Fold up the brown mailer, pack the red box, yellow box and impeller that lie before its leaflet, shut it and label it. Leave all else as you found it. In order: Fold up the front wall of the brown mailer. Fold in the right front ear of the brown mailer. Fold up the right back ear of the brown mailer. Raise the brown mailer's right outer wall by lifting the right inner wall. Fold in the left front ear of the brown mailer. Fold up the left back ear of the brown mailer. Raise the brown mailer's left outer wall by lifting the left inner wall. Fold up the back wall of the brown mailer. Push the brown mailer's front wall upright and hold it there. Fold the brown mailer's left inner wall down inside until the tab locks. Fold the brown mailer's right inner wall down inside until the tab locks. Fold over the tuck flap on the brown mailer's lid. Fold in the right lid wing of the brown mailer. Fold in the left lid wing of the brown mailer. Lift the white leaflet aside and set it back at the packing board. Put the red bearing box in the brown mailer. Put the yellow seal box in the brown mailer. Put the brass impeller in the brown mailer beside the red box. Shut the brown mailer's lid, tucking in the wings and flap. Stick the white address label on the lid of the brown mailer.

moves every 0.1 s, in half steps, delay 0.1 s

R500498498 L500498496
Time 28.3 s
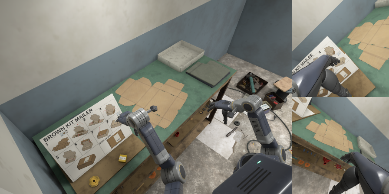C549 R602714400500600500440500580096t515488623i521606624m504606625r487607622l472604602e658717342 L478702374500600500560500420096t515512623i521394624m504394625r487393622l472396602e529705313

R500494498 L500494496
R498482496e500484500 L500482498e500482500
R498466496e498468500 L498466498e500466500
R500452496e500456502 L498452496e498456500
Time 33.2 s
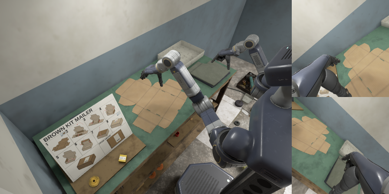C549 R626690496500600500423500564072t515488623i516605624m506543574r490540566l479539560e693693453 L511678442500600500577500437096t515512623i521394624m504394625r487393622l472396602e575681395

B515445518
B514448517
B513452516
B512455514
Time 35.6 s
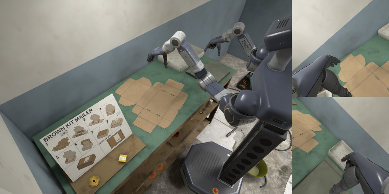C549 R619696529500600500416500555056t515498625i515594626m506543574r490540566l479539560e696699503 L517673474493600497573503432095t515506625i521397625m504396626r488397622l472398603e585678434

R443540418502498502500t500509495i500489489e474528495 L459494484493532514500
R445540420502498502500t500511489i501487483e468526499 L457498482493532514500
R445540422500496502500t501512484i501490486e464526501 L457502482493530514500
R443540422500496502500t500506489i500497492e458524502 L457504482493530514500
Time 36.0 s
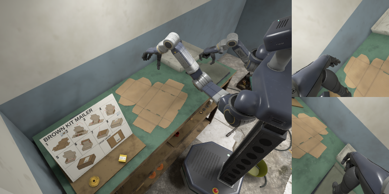C549 R606705512498600501415498553034t516512615i516579610m506543574r490540566l479539560e689704503 L507672471481598494555505416096t515509624i521398625m504397625r488397622l472398603e578677432

R443540420502498502500t500505492i500499498e452524504 L457510480493532514500
R443538420502498502500t499503499i500497499m500500499l500500499e446522506 L459514480493532514500
R445538420502496502500t500502498i500499500m500501500l500501500e442520506 L461516483493532516500
R445540420e436520506 L461520483493532516500
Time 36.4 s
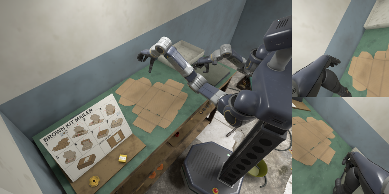C549 R594714495497600502414496551028t516517608i516576608m506543574r490540566l479539559e678709504 L497675468469595495532505405096t515509624i521398625m504397625r488397622l472398603e571679429

R445540422500498502500e432520499 L461522483493532514500
R443540422500498504500e428518495 L461522483493532514500
R443540420502496504500m500499500l500499500 L463524481493530514500
R445540422 L463526481493530514500
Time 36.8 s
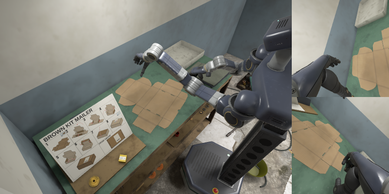C549 R581724478495600503413494549029t516517607i516577608m506544574r490540566l479539560e662713503 L488680465459591498508502400096t515509624i521398625m504397625r488397622l472398603e565681425

R445540422502498502500 L461526483493532514500
R445540420502496502500e425512477 L461524483493532514500
R443540420e427508473 L461524481493532516500
R443540422500498504500e429506467 L463524481493532516500
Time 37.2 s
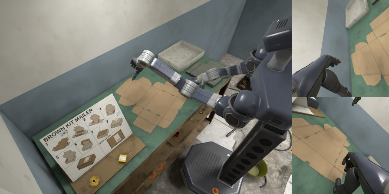C549 R568733462495600504412493547028t516517607i516577608m506543574r490540566l478539560e644716498 L479686462449586505484496401096t515509624i521398625m504397625r488397622l472398603e558681420

R445540422500498504500e433506463 L463524483493532514500
R451536428500496502500e437504464 L463524483493532514500
R470522455 L463524483493532514500
R491506484 L463524483493532514500
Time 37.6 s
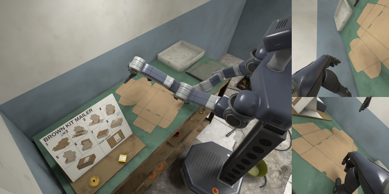C549 R558740447493600504411492546028t516517607i516577608m506543574r490540566l478539560e632717491 L469692459443581514461488408096t515509624i521398625m504397625r488397622l472398603e551680414

R502498498500500502500 L463522485493530516500
L465520485493528516500
L478512489496518508500
hold
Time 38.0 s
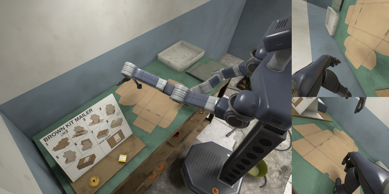C549 R558740447493600504412492546028t516517607i516577608m506543574r490540566l478539560e632717491 L462696456439576522446480418096t515509624i521398625m504397625r488397622l472398603e544677408

hold
L506498500500500502500
hold
hold
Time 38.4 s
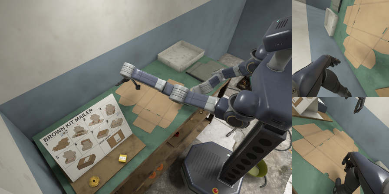C549 R558740447493600504411492546028t516517607i516577608m506543574r490540566l478539560e632717491 L462696456439576522446480419096t515509624i521398625m504397625r488397622l472398603e544677408

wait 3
R502498500 L504496498
hold
hold
L504498498
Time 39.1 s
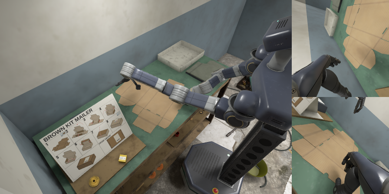C549 R558740447493600504411492546028t516517607i516577608m506543574r490540566l478539560e632717491 L462696456439576522446480418096t515509624i521398625m504397625r488397622l472398603e544677408

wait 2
L502496498
L500494498502498500500
L498490496
L498486496502496502500e490502488
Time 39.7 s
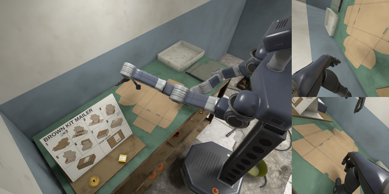C549 R558740447493600504411492546028t516517607i516577608m506543574r490540566l478539560e632717491 L462695456439576522446480418096t515509624i521398625m504397625r488397622l472398603e544677408

L498482496504494502500e487510479
L498482496504494502500e485508479
L500482496504496500500e487506477
L502482498504496500500e487508473
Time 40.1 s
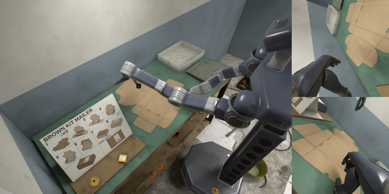C549 R558740447493600504411492546028t516517607i516577608m506543574r490540566l478539560e632717491 L461691455437575521450482415096t515509624i521398625m504397625r488397622l472398603e542679404

L506484502504496500500e483510469
L512488506504496498500e483510467
L518494509502498496500e485510465
L524500511502500494500e485508465
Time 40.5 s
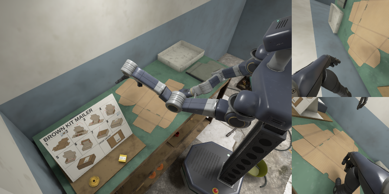C549 R558740447493600504411492546028t516517607i516577608m506543574r490540566l478539560e632717491 L463689457437575521452484414096t515509624i521398625m504397625r488397622l472398603e539682397

L532510513500502490500e487508465
L538518513500502488500e487510465
L544530514499502486500e485510461
L550538514497504482500e489508462
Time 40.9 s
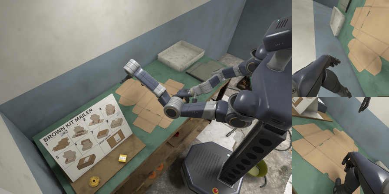C549 R558740447493600504411492546028t516517607i516577608m506543574r490540566l478539560e632717491 L470693460444580521450488414096t515509624i521398625m504397625r488397622l472398603e536685389

L554546510495504480500e489506462
L558554506495504478500e489506462
L562560502493504474500e491504466
L564564498491502474500e493504470
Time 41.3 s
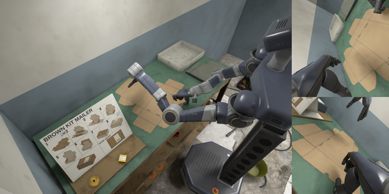C549 R558740447493600504411492546028t516517607i516577608m506543574r490540566l478539560e632717491 L483705462459589519446493416096t515509624i521398625m504397625r488397622l472398603e534686380

L564566494489500472500e495504472
L562564490489500472500e495502474
L561560486489500474500e497504476
L559556484489500474500e497500478
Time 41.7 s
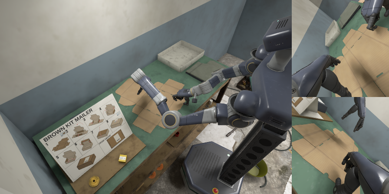C549 R558740447493600504411492546028t516517607i516577608m506543574r490540566l478539560e632717491 L497720459478597510445497416096t515509624i521398625m504397625r488397622l472398603e533688373

L553550482489498476500e499500482
L547542482491498478500e499502486
L541534484493498482500e498502490
L533526487493498486500e500502494
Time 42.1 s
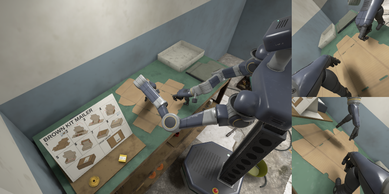C549 R558740447493600504411492546028t516517607i516577608m506543574r490540566l478539560e632717491 L508730455495600503446500416096t515509624i521398625m504397625r488397622l472398603e532688369

L522518491494498490500e500500498
L514512495496500494500e500498500
hold
L504498498
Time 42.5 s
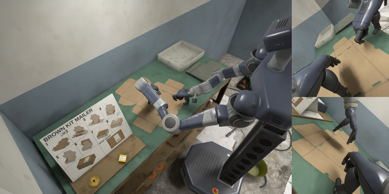C549 R558740447493600504411492546028t516517607i516577608m506543574r490540566l478539560e632717491 L511733454500600500446500416096t515509624i521398625m504397625r488397622l472398603e532688368

hold
hold
R502526500 L502534500
R502552502 L502566500
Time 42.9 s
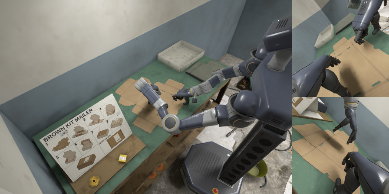C549 R558742447493600504411492546028t516517607i516577608m506543574r490540566l478539560e633717491 L511736454500600500446500416096t515509624i521398625m504397625r488397622l472398603e533690368

R502564502 L502574500
R500560502e522510499 L502562500
R500546500 L504548498
R498528502 L502536498
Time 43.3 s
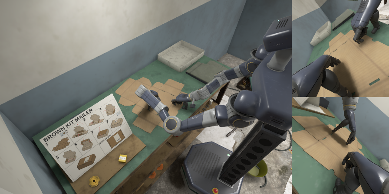C549 R557755448493600504411492546028t516517607i516577608m506543574r490540566l478539560e639720490 L511750454500600500446500416096t515509624i521398625m504397625r488397622l472398603e536696370

R492514506 L502532498
R486504509 L502532498
R479504515 L502532498
R477502517 L500532498494500500500
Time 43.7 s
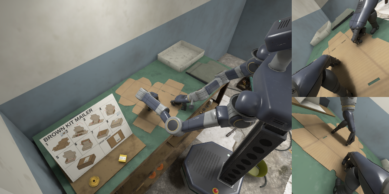C549 R555756449493600504411492546029t516516607i516577608m506543574r490540566l478539560e638720490 L511752454500600503446502416096t515510624i521398626m504398624r488397622l472398603e537697371

R483492513 Lm499498502
R486482511
R486470509
R484462511e480484511 Lt501498501m499497503
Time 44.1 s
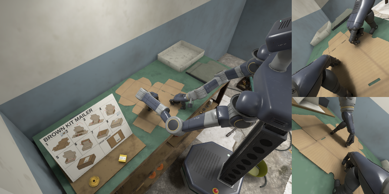C549 R554753450493600504411492545033t517513609i516577608m506543574r490540566l478539560e636719490 L511752454500600503446503416096t515511624i521398626m504399624r488397622l472398603e537697371

R477458515t499506497 Lt501497501m499496503
R471456519t499507496 Li500498499
R461458527t499508495 Li500499500
R453462534t499509495 Lm499496502
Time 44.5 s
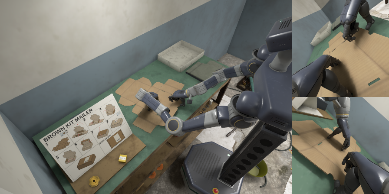C549 R551744452493600503411492545033t516512608i516577608m506543574r490540566l478539560e631715493 L511752454500600504447503416096t514509624i521399626m504398626r488397622l472398603e537697371

R448474546502502502500t499509495 Lm499496501
R448492554t499507496 Lt502498501m499495501
R452512560e497486518
R458526560e503488516 Le500500502
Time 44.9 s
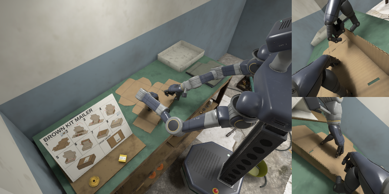C549 R541739460492600504411491545021t517524603i516577608m506543574r490540566l478539560e627710495 L511752454501600504446503416096t515509624i521397625m504398626r488397622l472398603e537697371

R460536555t497496501e504494508
R460538543t497494502e500498500
R473520525t498494502e496498500
R492504508t499495501 Lm497495501
